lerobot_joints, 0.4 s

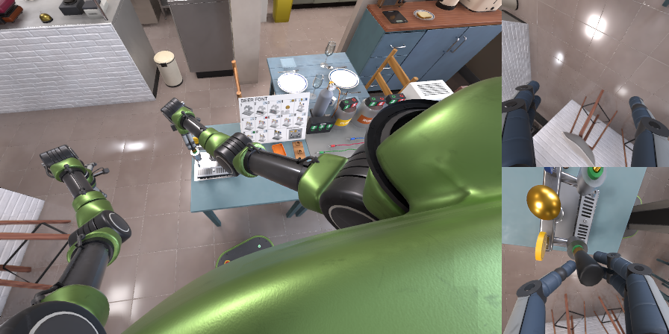R joints -21 46 40 -10 -63 -156, 690 6 1044, -26 1 -96, -96 2 26, 25, tips 0 -22 145, 12 20 146, -12 19 147. L joints 18 36 57 -13 -103 -16, 688 443 1044, 45 16 -88, -89 4 -45, 126, tips 0 75 145, 12 -74 147, -12 -74 147. Torso joints 831. Base. Head -27 63. Camera 93 -26 1816, 40 -20 -89, -45 -89 0
{"right_j1.pos": -20.6, "right_j2.pos": 46.5, "right_j3.pos": 39.5, "right_j4.pos": -9.5, "right_j5.pos": -62.9, "right_j6.pos": -155.7, "right_grip.pos": 19, "right_thumb_x.pos": 0.0, "right_thumb_y.pos": -21.9, "right_thumb_z.pos": 145.3, "right_index_x.pos": 11.5, "right_index_y.pos": 20.1, "right_index_z.pos": 146.4, "right_middle_x.pos": -11.5, "right_middle_y.pos": 19.5, "right_middle_z.pos": 146.7, "left_j1.pos": 17.7, "left_j2.pos": 36.1, "left_j3.pos": 57.4, "left_j4.pos": -12.6, "left_j5.pos": -103.1, "left_j6.pos": -16.2, "left_grip.pos": 100, "left_thumb_x.pos": 0.0, "left_thumb_y.pos": 75.2, "left_thumb_z.pos": 145.4, "left_index_x.pos": 11.5, "left_index_y.pos": -74.1, "left_index_z.pos": 146.5, "left_middle_x.pos": -11.5, "left_middle_y.pos": -74.1, "left_middle_z.pos": 146.5, "t1.pos": 830.8, "forward.pos": 0.0, "left.pos": 0.0, "turn_left.pos": 0.0, "pan.pos": -26.6, "tilt.pos": 63.0}

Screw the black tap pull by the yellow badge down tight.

{"right_j1.pos": -20.6, "right_j2.pos": 47.0, "right_j3.pos": 38.6, "right_j4.pos": -19.9, "right_j5.pos": -71.0, "right_j6.pos": -122.1, "right_grip.pos": 5, "right_thumb_x.pos": 0.0, "right_thumb_y.pos": -7.1, "right_thumb_z.pos": 139.4, "right_index_x.pos": 11.5, "right_index_y.pos": 9.4, "right_index_z.pos": 142.9, "right_middle_x.pos": -11.5, "right_middle_y.pos": 8.5, "right_middle_z.pos": 142.5, "left_j1.pos": 17.7, "left_j2.pos": 36.0, "left_j3.pos": 57.4, "left_j4.pos": -12.6, "left_j5.pos": -103.2, "left_j6.pos": -16.2, "left_grip.pos": 100, "left_thumb_x.pos": 0.0, "left_thumb_y.pos": 75.2, "left_thumb_z.pos": 145.4, "left_index_x.pos": 11.5, "left_index_y.pos": -74.1, "left_index_z.pos": 146.5, "left_middle_x.pos": -11.5, "left_middle_y.pos": -74.1, "left_middle_z.pos": 146.5, "t1.pos": 830.8, "forward.pos": 0.2, "left.pos": 0.0, "turn_left.pos": 0.0, "pan.pos": -26.8, "tilt.pos": 63.0}
